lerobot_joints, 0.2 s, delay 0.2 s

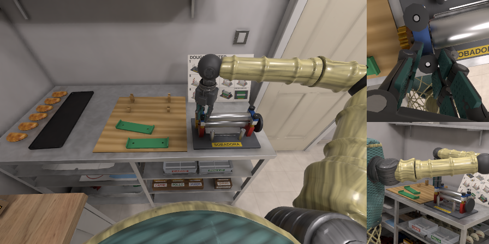R joints 110 65 75 128 -81 -88 108, 573 -279 1027, 1 -1 -100, -73 -68 0, 25. Torso joints 642. Base. Head -19 45. Camera 127 -28 1492, 66 -23 -71, -32 -95 0
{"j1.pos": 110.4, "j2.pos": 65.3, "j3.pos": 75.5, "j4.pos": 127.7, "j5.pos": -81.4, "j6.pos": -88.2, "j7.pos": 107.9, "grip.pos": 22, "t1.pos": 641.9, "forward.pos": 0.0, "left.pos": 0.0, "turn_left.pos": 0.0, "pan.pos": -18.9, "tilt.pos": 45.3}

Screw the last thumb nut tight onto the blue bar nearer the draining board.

{"j1.pos": 110.7, "j2.pos": 65.3, "j3.pos": 75.1, "j4.pos": 127.7, "j5.pos": -81.4, "j6.pos": -88.1, "j7.pos": 112.2, "grip.pos": 17, "t1.pos": 641.8, "forward.pos": 0.0, "left.pos": 0.0, "turn_left.pos": 0.0, "pan.pos": -18.9, "tilt.pos": 45.3}
